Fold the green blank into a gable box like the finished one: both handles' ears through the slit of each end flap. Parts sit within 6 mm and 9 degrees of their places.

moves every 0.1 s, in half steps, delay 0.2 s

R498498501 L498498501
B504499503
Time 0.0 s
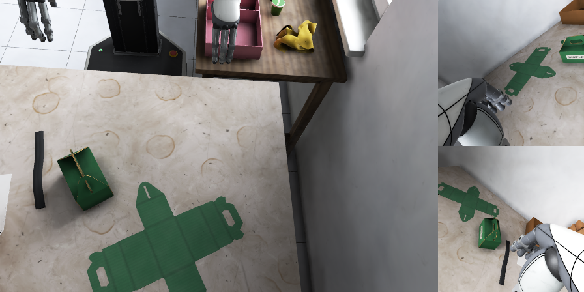C560 R411656425500600500502500400103t509490633i525612635m507613635r489613631e329632462 L518665423500600500498500600104t509510633i525388635m506387635r489387631e571663500

B514496512
L498498501 B527492524
R497504495 B538488534
B546487540
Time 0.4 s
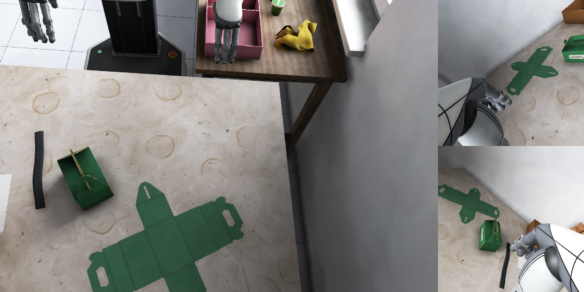C560 R415655419500600500505500400103t509490633i525612635m507613635r489613631e331632453 L521664421500600500495500600104t509510633i525388635m506387635r489387631e571663499

B549486543
B546487541
R499496507 B539489535
B529492526
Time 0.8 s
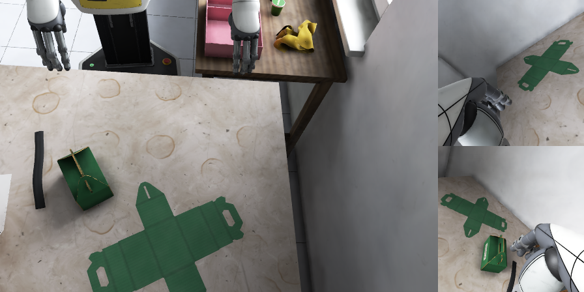C560 R426656400500600500516500401103t509490633i525612635m507613635r489613631e338632430 L532665413500600501484499599104t509510633i525388635m506387635r489387631e573663498

B515495514
hold
hold
hold
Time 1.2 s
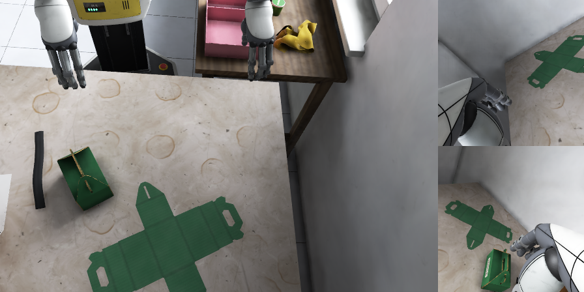C560 R434656390500600500522501402103t509490633i525612635m507613635r489613631e345632411 L538665410500600501478499598104t509510633i525388635m506387635r489387631e574663498

hold
hold
hold
hold
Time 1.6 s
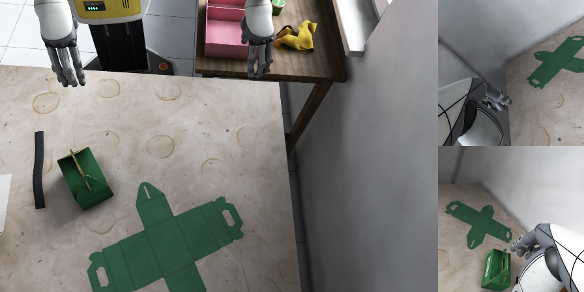C560 R433656391500600500522500402103t509490633i525612635m507613635r489613631e345632411 L538665411500600500478500598104t509510633i525388635m506387635r489387631e574663497

hold
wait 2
Lt500502500i500497499m500499500
Lt499509497i500488495m500493497r500497499
Lt498519490i500479487m500484490r500492495
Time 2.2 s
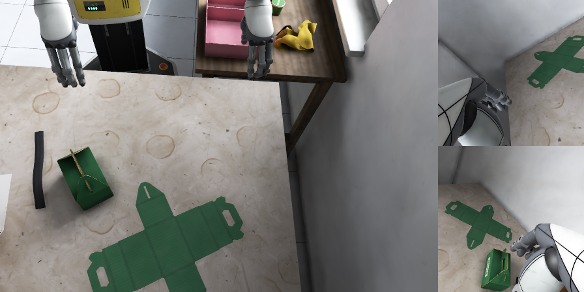C560 R433656391500600500522500402103t509490633i525612635m507613635r489613631e345632411 L538665411500600500478500598104t509510633i525387635m506387635r489387631e574663497

Lt498524486i500476481m500477484r500482488
Lt498519487i500482483m500479483r500475482
Lt499511491i500491490m500489489r500483486
Li500496495m500493492
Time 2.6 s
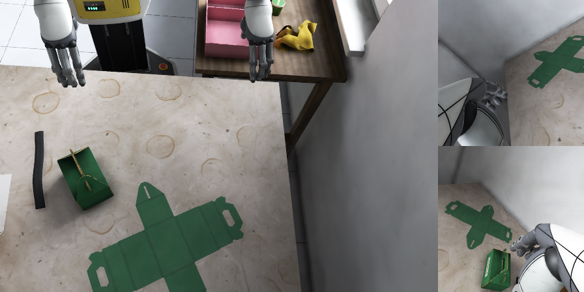C560 R433656391500600500522500402103t509490633i525612635m507613635r489613631e345632411 L538664411500600500478500598104t506532621i525364619m507367622r489373623e574663497

Lm500497496r500495494
hold
Ri499500500m500498500
Ri497500500m499479498r499489501
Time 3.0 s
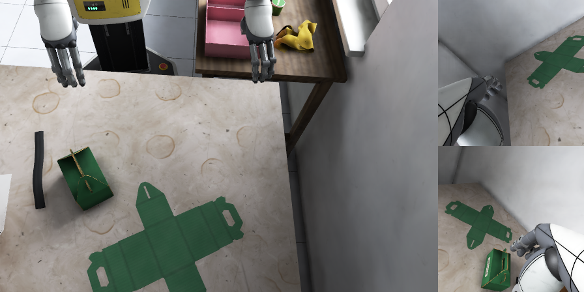C560 R433656391500600500522500402103t509490633i525612635m507613635r489613631e345632411 L538664411500600500478500598104t506538616i525358612m507358612r489360611e574663497

Ri494500500m498453484r499455493
Ri493500500m500443458r500437468
Rm501460455r501449444
Rm502484469r502478451
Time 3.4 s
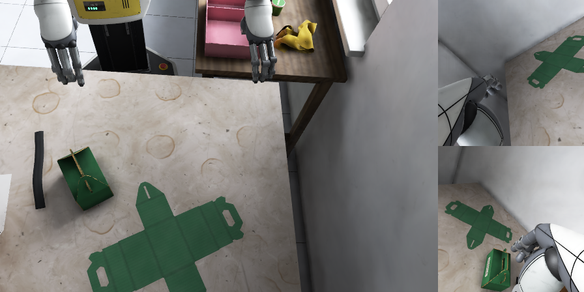C560 R433656391500600500522500402087t509490633i520612635m505574625r487580629e345632411 L538665411500600500478500598104t506538616i525357612m507358612r489357608e574663497

hold
Rm500499493r500500492
Rm500500495r500500498
hold
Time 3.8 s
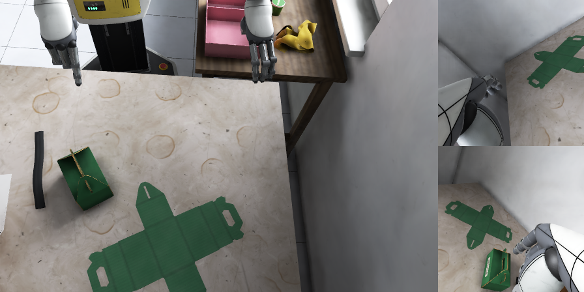C560 R433656391500600500522500402072t509490633i517611635m507547585r489543573e345632411 L538664411500600500478500598104t506538616i525357612m507358612r489357608e574663497

R499502507503498498500
R502508512507498496500
R508512518511496496500e499504498
R512516525517494493500e497504499
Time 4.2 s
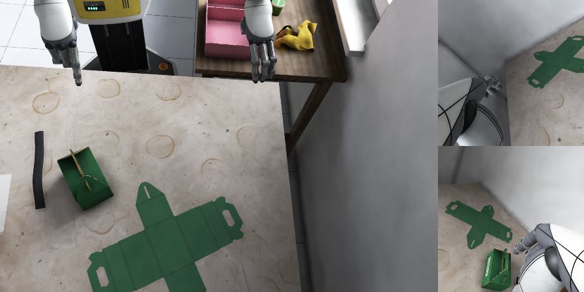C560 R434656392500600502523502403072t509490633i517611635m507547581r489543572e345633411 L538664411500600500478500598104t506538616i525357612m507358612r489357608e574663497

R515520535522494490500e496510497
R516522541527492487500e495514496
R518522549533492486500e494516494
R521520559539494483500e494518494
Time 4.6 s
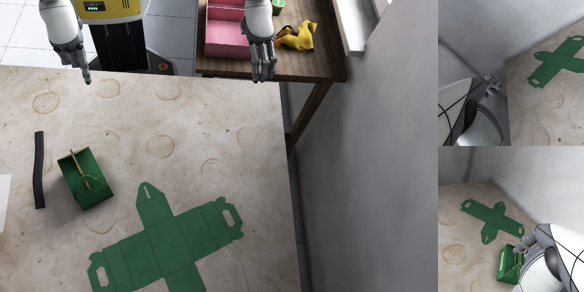C560 R437660398506599515527513405072t509490633i517611635m507547581r489543572e344634410 L538665411500600500478500598104t506538616i525357612m507358612r489357608e574663497

R525516566544496480500e493518495
R527508570552496478500e490522494
R527498570558500477500e490524494
R527488570563504474500e490526494
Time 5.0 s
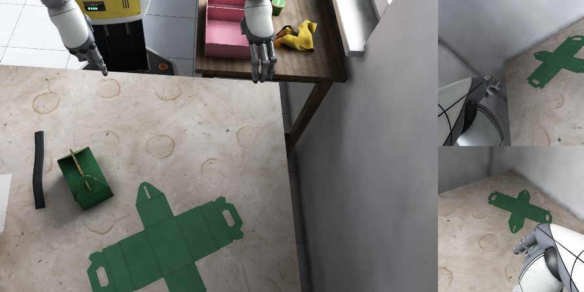C560 R442664410515591539533532411072t509490633i517610635m507547581r489543572e343636410 L538665411500600500478500598104t506538616i525357612m507358612r489357608e574663497

R530472566568508474500e487528493
R531458556575514474500e487530493
R533444539579520474500e487532493
R534434516585526476500e485534494
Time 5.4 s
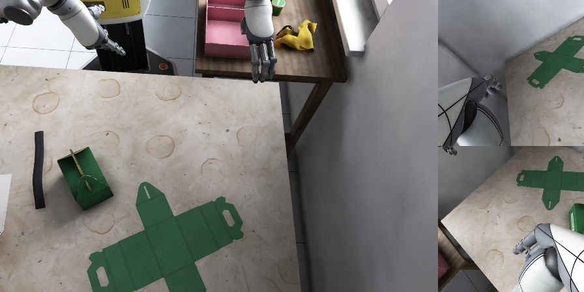C560 R449660426530562573539561432072t509490633i517610635m507547581r489543572e341640409 L538664411500600500478500598104t506538616i525357612m507358612r489357608e574663497

R533428489590532477500e484536495
R532428459594538480500e484536495
R530434426599542484500e482536496
R528448393602546489500e482538496
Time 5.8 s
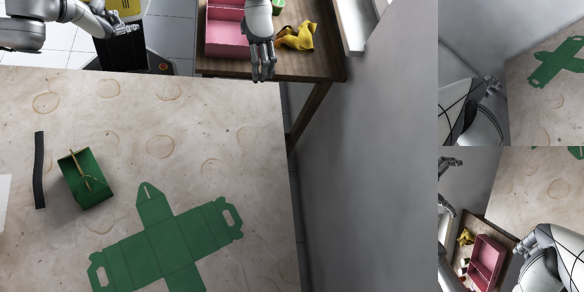C560 R459643429553498585543587475072t509490633i517610635m507547581r489543572e337647408 L538665411500600500478500598104t506538616i525357612m507358612r489357608e574663497

R519472361605552495500e483538498
R510504337607556500500e479538500
R499542320609558503500e479542500
R486582313610558508500e482536501
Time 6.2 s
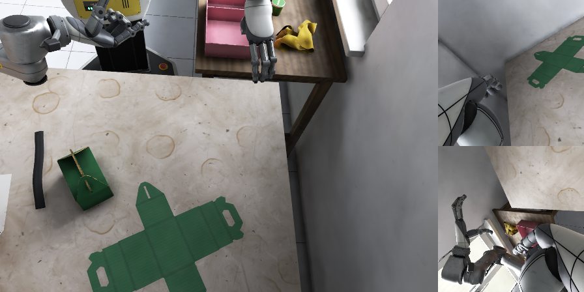C560 R465632407572450548547586518072t509490633i517610635m507547581r489543572e334652408 L538665411500600500478500598104t506538616i525357612m507358612r489357608e574663497

R471624315611558514500e479538503
R456662330613556518500e485534502
R451682358614554519500e493530499
R468670397612548520500e508526493
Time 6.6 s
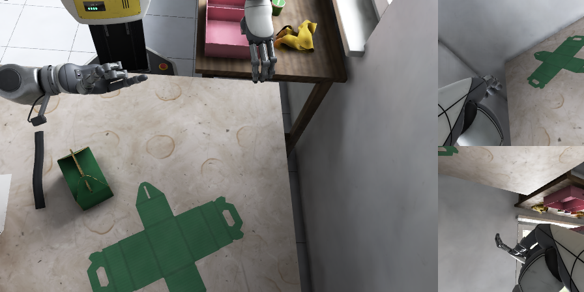C560 R462652360579452462561553559072t509490633i517610635m507547581r489543572e329660408 L538664411500600500478500598104t506538616i525357612m507358612r489357608e574663497

R514628439611538514500e544514480
R575568483610528505500e586496469
R629518531609516499500e619480466
R651490567608510502500e633474472
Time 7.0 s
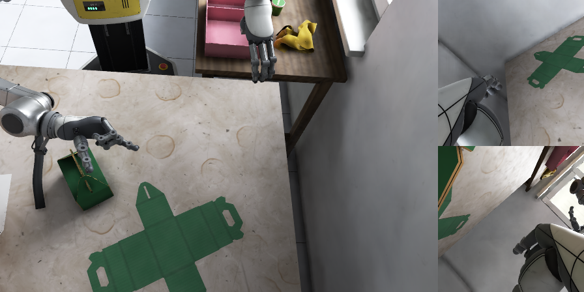C560 R460686339563510423576508564072t509490633i517610635m507547581r489543572e337662405 L538664411500600500478500598104t506538616i525357612m507358612r489357608e574663497

R637492586604508511500e629476481
R585512579588508522500e599492489
R524528551565506530500e561506494
R477540524546504534500e534516495
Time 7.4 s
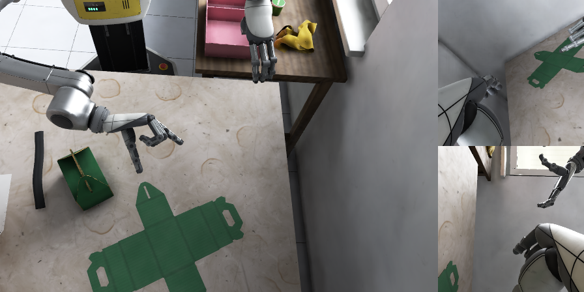C560 R486688350557559443581470550072t509490633i517610635m507547581r489543572e357658401 L538665411500600500478500598104t506538616i525357612m507358612r489357608e574663497

R458540514535500533500e519520497
R452534513529498532500e514522497
R451528515528496530500e514522497
R452524517526496527500e514516497
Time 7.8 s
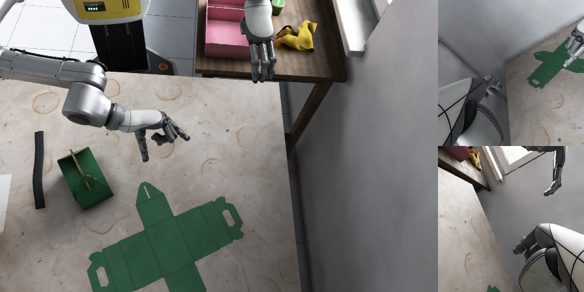C560 R483699359536589472590475536072t509490633i517610635m507547581r489543572e365661400 L538664411500600500478500598104t506538616i525357612m507358612r489357608e574663497

R455518518523496524500e511514499
R460512518521494521500e512512500
R464508518519494517500e511516499
R469506515515494515500
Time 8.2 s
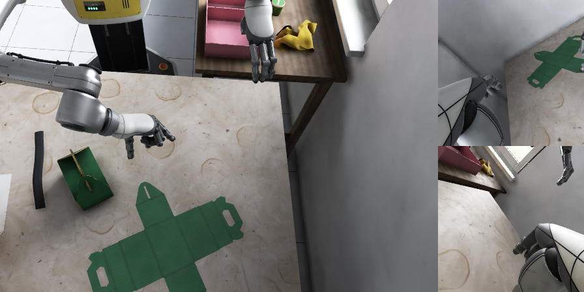C560 R473704363519598490593485535072t509490633i517610635m507547581r489543572e366663400 L538665411500600500478500598104t506538616i525357612m507358612r489357608e574663497

R475504512511496512500
R481504511509496509500
R486498508
R491498505504498503500
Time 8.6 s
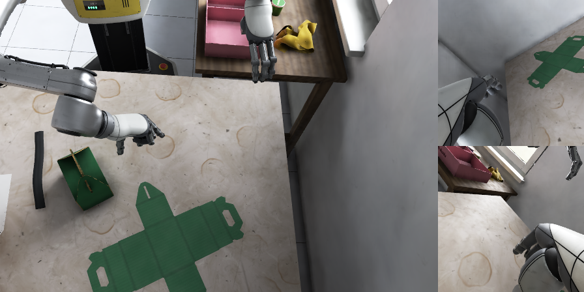C560 R467706367510600501592491537072t509490633i517610635m507547581r489543572e366665400 L538665411500600500478500598104t506538616i525357612m507358612r489357608e574662498

hold
hold
hold
hold
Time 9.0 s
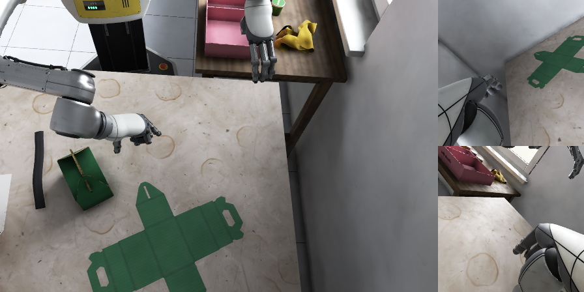C560 R466706367508600504592491538072t509490633i517610635m507547581r489543572e366665400 L538664411500600500478500598104t506538616i525357612m507358612r489357608e574662498

hold
hold
R497496502
hold
R497496502
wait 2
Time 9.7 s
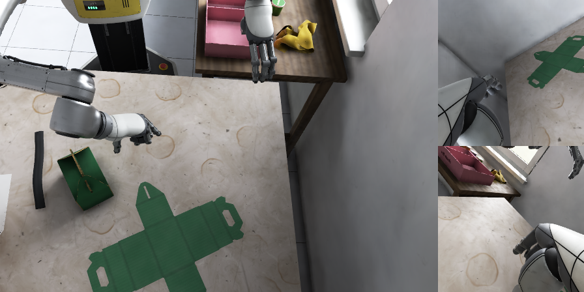C560 R465705367508600504592491538072t509490633i517610635m507547581r489543572e366664400 L538665411500600500478500598104t506538616i525357612m507358612r489357608e574662498

hold
L496500497500502500500
R497498504 L493506483501510502500
L484518459502520503500
L474534432503532505500e485520449
L467550407502544503500e479520438
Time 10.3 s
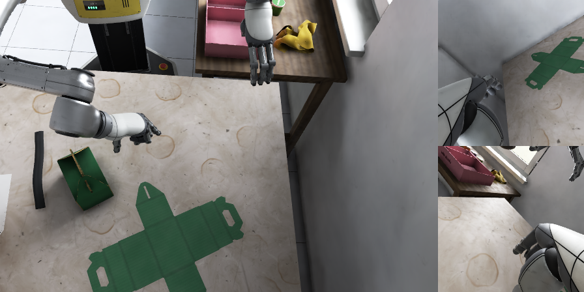C560 R465705368508600504592491538072t509490633i517610635m507547581r489543572e366664400 L537666407498600501485499599104t506538616i525357612m507358612r489357608e573665494

L458562386497552504500e472526424
L445576368493558504500e460534408
Re506500499 L434590356487562501500e450536402
L426602349479562496500e441532398
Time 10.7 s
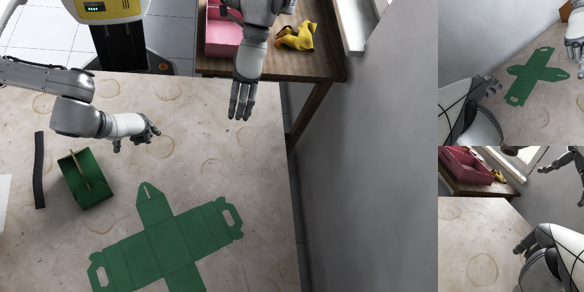C560 R465705368508600504592491538072t509490633i517610635m507547581r489543572e366664400 L528679383496600503522498597104t506538616i525357612m507358612r489357608e567669478

L423606348471558489500
L423606353467554482500e423528406
L426604363464550476500e418508410
L436592376461544471500e417506420
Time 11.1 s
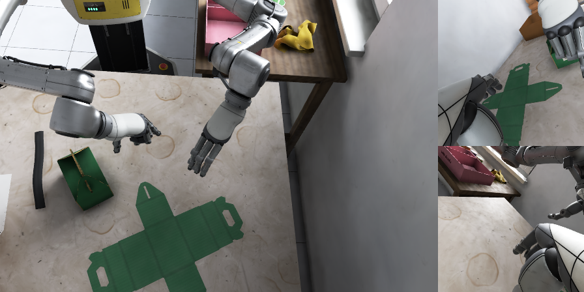C560 R465706368508600504592491538072t509490633i517610635m507547581r489543572e366665400 L515699355500600491558508581104t506538616i525357611m507358612r489357608e557675462

L444582391459538468500e419518433
L456564408463532466500e424514446
L465544428466526468500e435510456
L475528447474520473500e446508464
